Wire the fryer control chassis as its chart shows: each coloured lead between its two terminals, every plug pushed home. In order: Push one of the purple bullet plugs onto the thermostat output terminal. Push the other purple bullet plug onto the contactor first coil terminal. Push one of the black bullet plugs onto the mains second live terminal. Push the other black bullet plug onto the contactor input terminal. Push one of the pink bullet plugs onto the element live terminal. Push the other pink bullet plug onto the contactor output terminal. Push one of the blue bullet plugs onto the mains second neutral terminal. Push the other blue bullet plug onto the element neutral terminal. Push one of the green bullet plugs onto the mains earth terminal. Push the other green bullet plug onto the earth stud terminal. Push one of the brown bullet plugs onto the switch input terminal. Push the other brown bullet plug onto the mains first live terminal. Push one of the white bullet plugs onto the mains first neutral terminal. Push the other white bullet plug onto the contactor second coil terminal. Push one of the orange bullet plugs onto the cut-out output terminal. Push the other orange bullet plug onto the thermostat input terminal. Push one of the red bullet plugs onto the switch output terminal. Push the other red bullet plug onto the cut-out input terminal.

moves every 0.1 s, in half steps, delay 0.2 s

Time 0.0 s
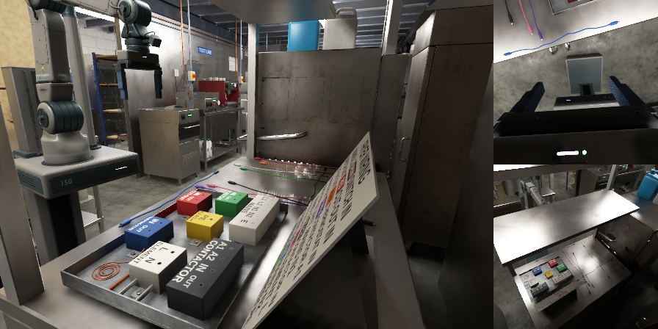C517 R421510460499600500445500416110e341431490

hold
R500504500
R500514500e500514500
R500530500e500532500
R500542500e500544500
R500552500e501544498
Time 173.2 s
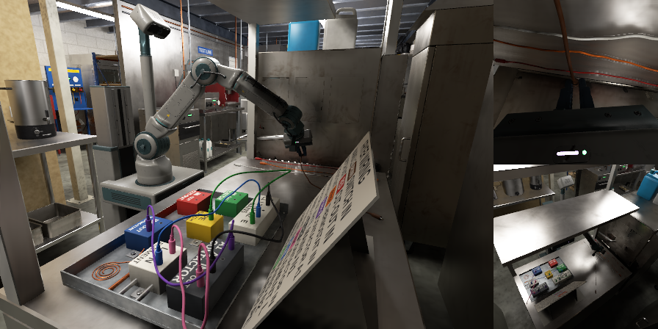C517 R555568532536579549407525528010e459481512

R400470458464492496500
R405472445463492498500
R410474434462492500500
R419478420464492500500
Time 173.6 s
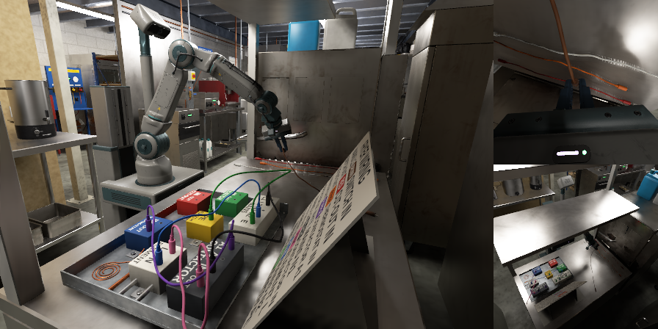C517 R534562522537588529407534515010e438469518

R427484409466492501500
R435490400468492502500
R443492397465492503500
R453496391464490505500
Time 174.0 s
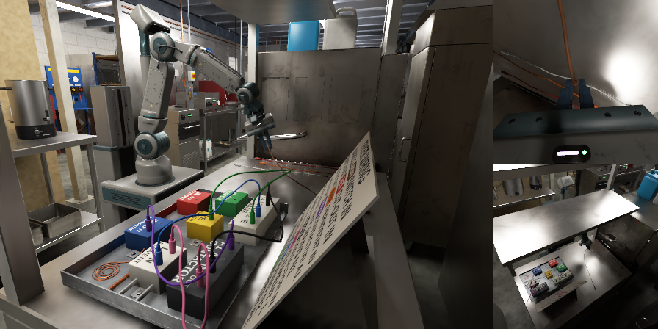C517 R519559503536593509407536501010e423464520

R459500387464490505500
R466504383463490507500
R470504383462490506500
R473506382461492508500
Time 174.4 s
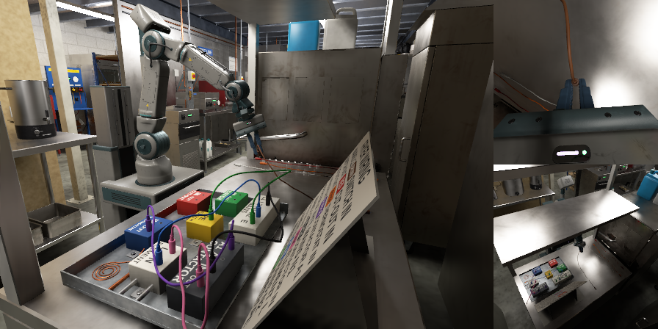C517 R511559483533594490406531486010e419463519

R475506383462492510500
R475504381463492511500
R475504381465492512500
R474508385468492511500
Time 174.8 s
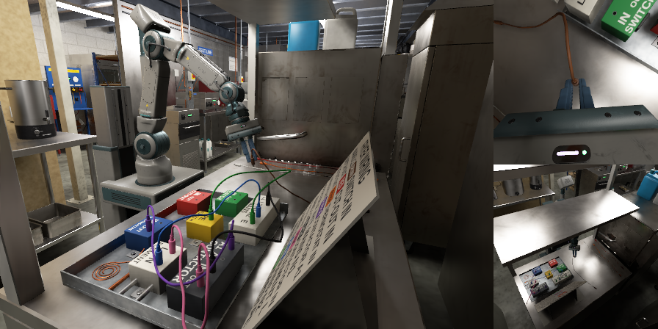C517 R505560458528590468406519473010e422464517

R473510391471494510500
R473514405476496508500
R479518425480496508500
R487522454486498506500
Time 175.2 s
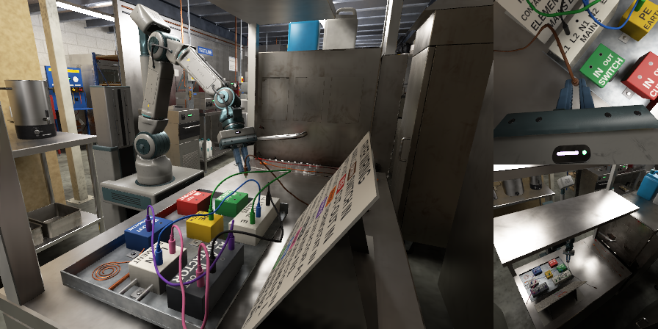C517 R499562436523584451406506466010e427466513

R494524475489498504500
R498514490
hold
hold
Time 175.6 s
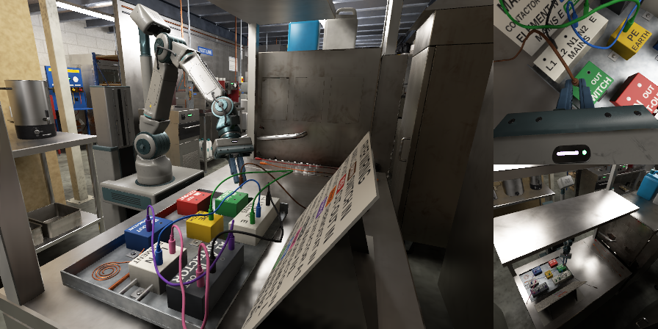C517 R496567429522581445407500464010e432468512

R500500500
R500502500
R497512501
R497520501
R499522502
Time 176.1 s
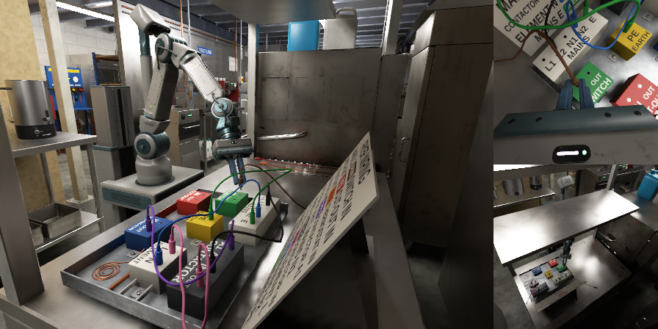C517 R496567429522581445407500464010e433468512

R500520500
R500526500
R501532498
R503530499
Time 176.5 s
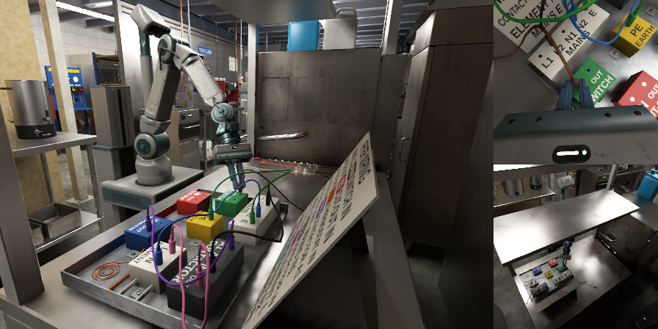C517 R496571430522581445407500464010e436469512

hold
hold
hold
R500510500502500501500
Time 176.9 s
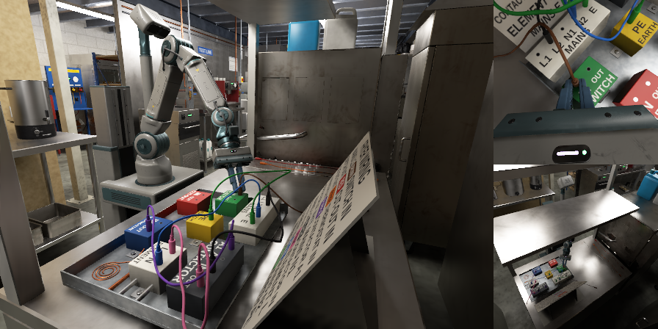C517 R496573429522580444407500464010e438469512

R500504500500500500510
R500502500
hold
hold
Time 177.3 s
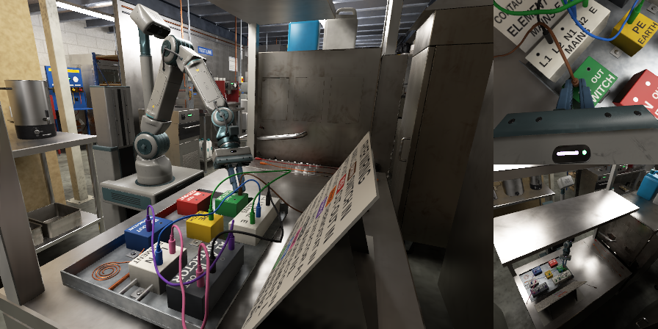C517 R496573429522580444407500464020e438470513

R498496504
R494482513
R490464524501500498500
R491446533503504493500
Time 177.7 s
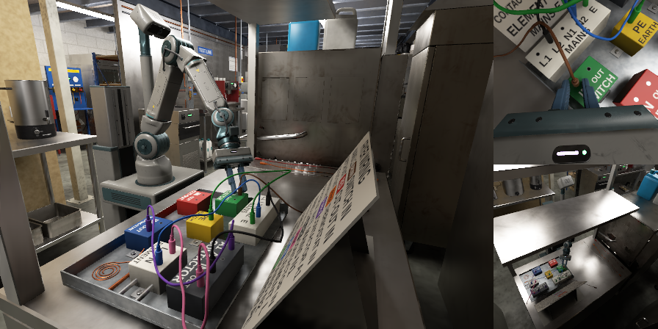C517 R496572430522580444407500464020e436469513

R495440538509510486500
R510452534514514480500
R530470530517516475500
R547484527518518473500
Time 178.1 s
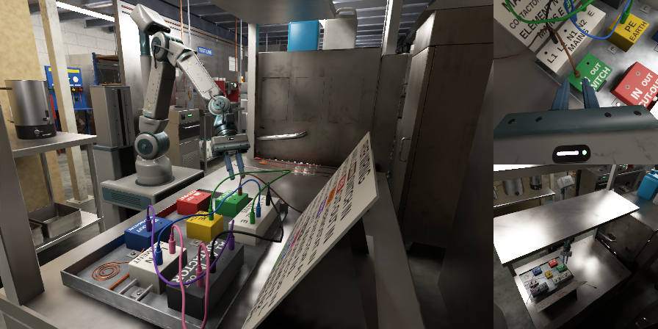C517 R495562437525580446406508468020e424465516

R558492528519518474500
R567502528519518474500
R576508526521518475500
R585514526521518475500
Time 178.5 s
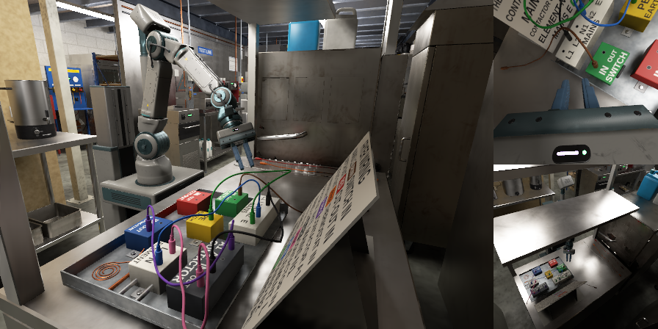C517 R507559443535581454407532486020e426465516

R592516525521518475508
R600522527523518476500
R602524523525518476500
R605526518524516478500
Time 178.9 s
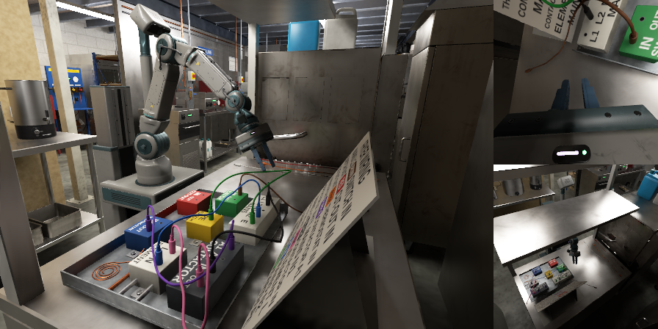C517 R527563449544581461413550505028e438469514

R606526516521514479500
R607528514520514481500
R607528514522514482500
R607530510522514482500
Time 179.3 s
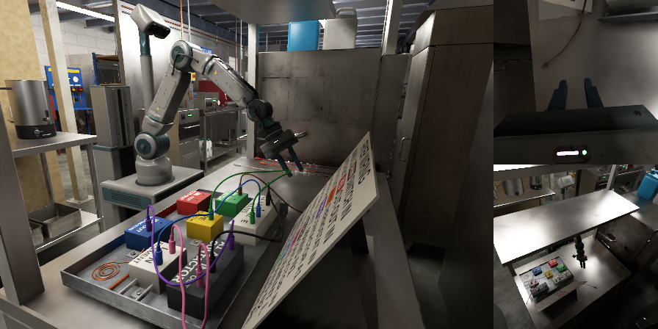C517 R546568452551580468422559522028e452477509

R605530504522514482500
R606530502524516483500
R605528500526516484500
R597528492527516482500
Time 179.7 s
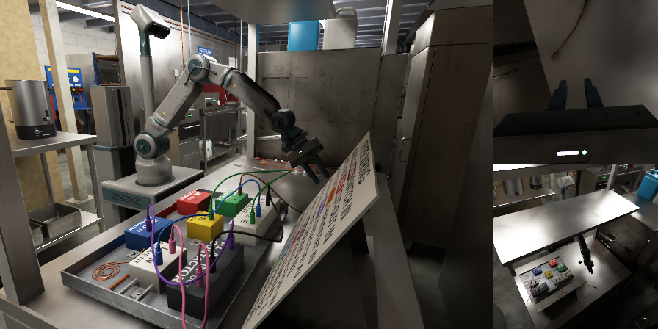C517 R569574454557578475433562540028e466490503

R587524487528516483500
R571518481530516484500
R557514479530514484500
R540508473530514484500
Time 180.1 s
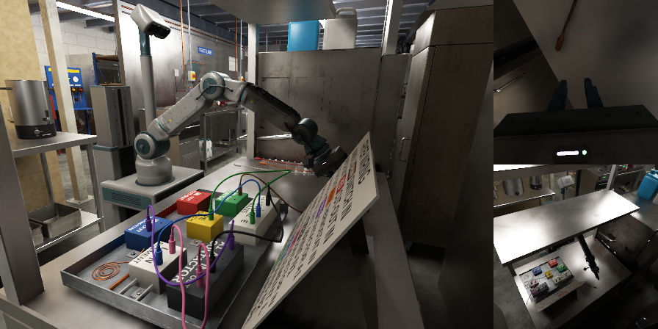C517 R590581452565575484448558563028e477505495

R527504471531516486500
R512500470531516486500
R502496468531514486500
R488492465533512487500
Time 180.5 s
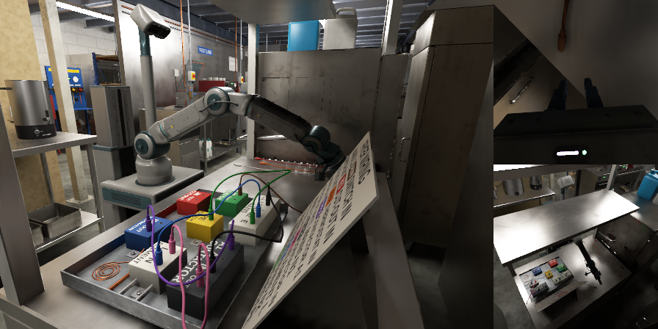C517 R597582447570571492461548579028e479514486

R479490465535512488500
R468490465534512490500
R462490464535512492500
R458492466535512492500
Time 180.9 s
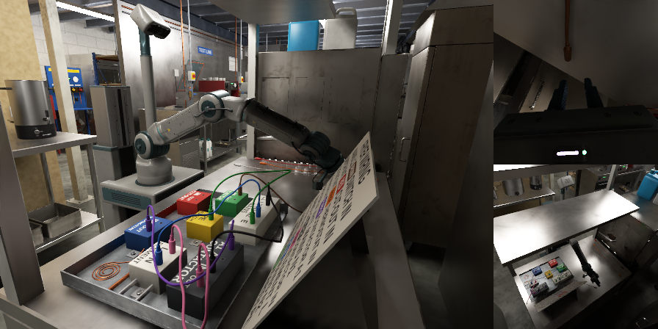C517 R594580440576565501473530592028e473515476

R460496467532512493500
R471504477529508494500
R486512487524506496500
R496512494
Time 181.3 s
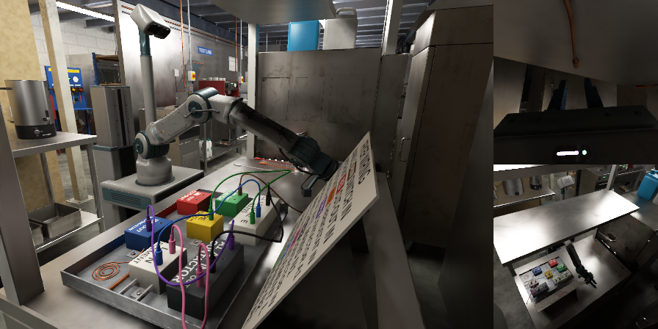C517 R585579432580559511483505598028e465514467

hold
hold
R500500500500500500500
R502502501500500500494
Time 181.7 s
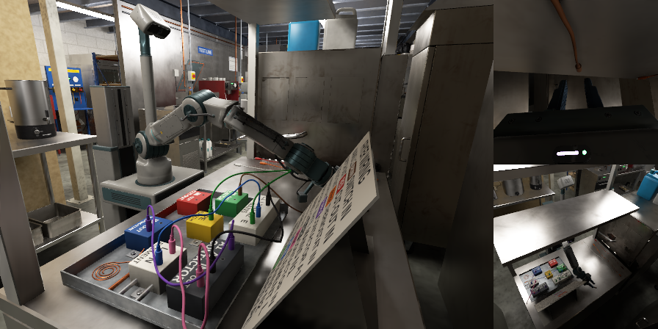C517 R584581431581557512485500599028e465516465

R512512508500498500500
R524524514500496500500
R527530513500496500500
R521530508
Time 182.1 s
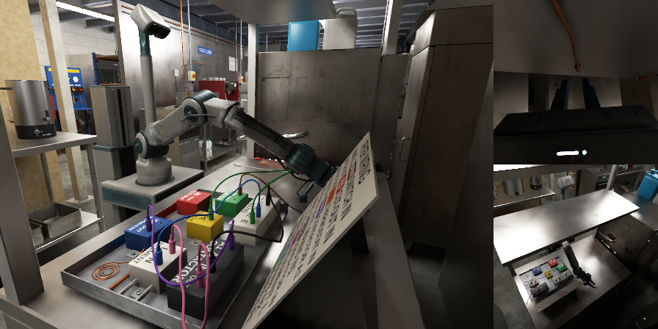C517 R587583433581558514483500599022e467519466

R513526504501498498500
R510522503
R504514500500500500500
hold
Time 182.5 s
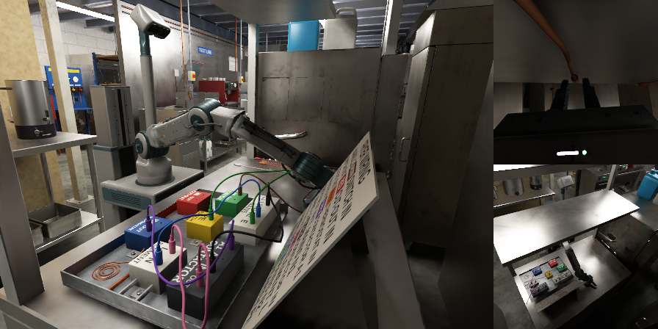C517 R590588434581557515482500598022e470525465

hold
R502506501500500500477
hold
hold
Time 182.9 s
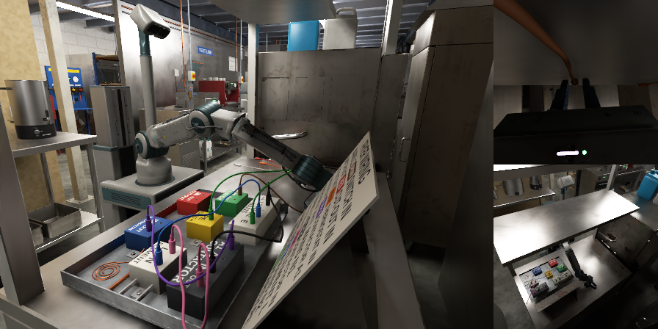C517 R590589434581557515482500598018e470525465

hold
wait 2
R501484498497500501500
R499460502494500504500
R492436507485498508500
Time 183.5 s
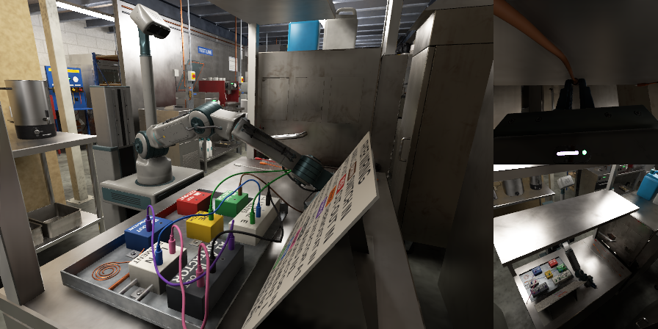C517 R590587434581557515481501598011e470524466

R485434513475496515500
R476444513471496519500
R465456512470496521500
R455464509470494521500
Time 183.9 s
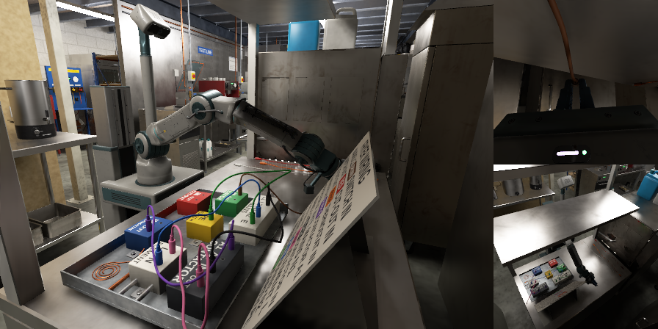C517 R586574437574568506478516596011e470512474

R453468506469492523500
R450472502471492524500
R445476498473492524500
R441478494474492525500
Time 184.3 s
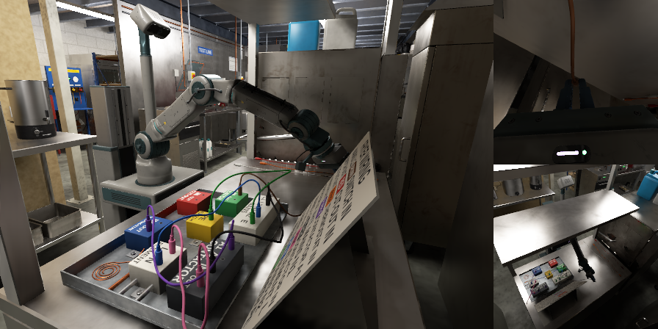C517 R576568438562578494468532589011e468500485

R441480489474492525500
R441480485474490525500
R442480483476490526500
R440480482477490529500
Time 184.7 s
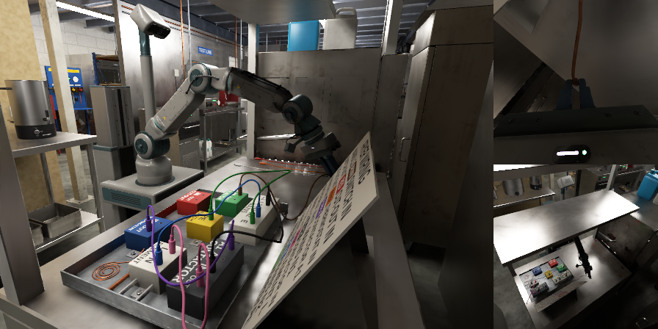C517 R563563435548586482456541580011e465492493

R441480485477490529500
R442476487479488530500
R443474490481488531500
R444472495481488531500
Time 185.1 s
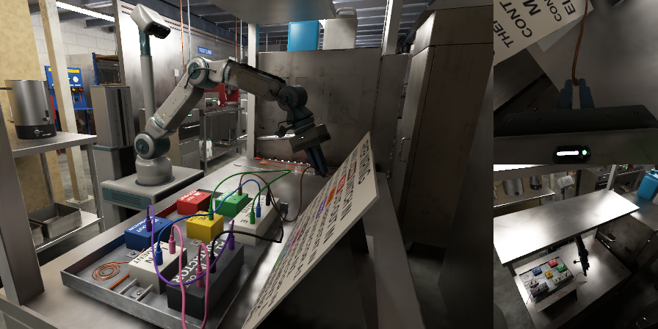C517 R552559432533590473443542570011e463488499

R446472501481488531500
R447474503482490532500
R445478502484490532500
R446484501486488533500
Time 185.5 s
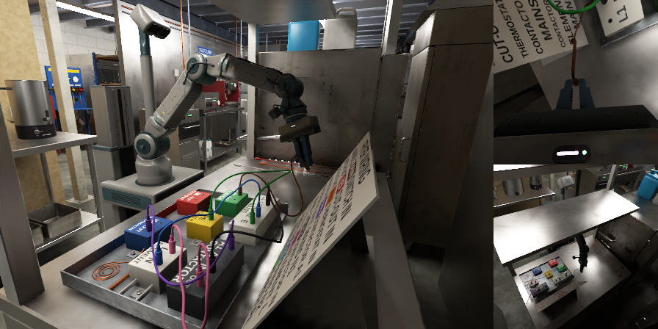C517 R541553432516591462428537559011e461484505

R446488496487488531500
R448502488488490534500e497498505
R449512482488490534500e504504500
R451532467491490533500
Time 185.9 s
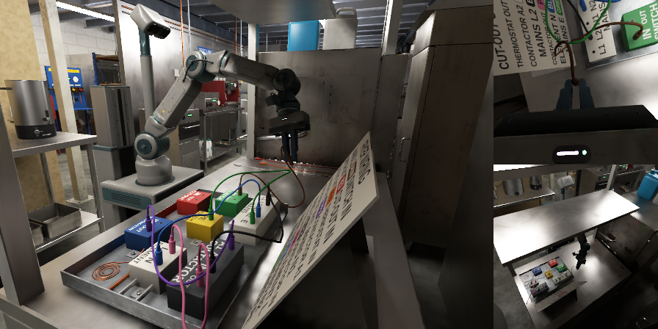C517 R528551431495588453415521548011e459482508

R456546458491490531500
R469556458493492528500
R481554466495494520500
R491542478496496513500
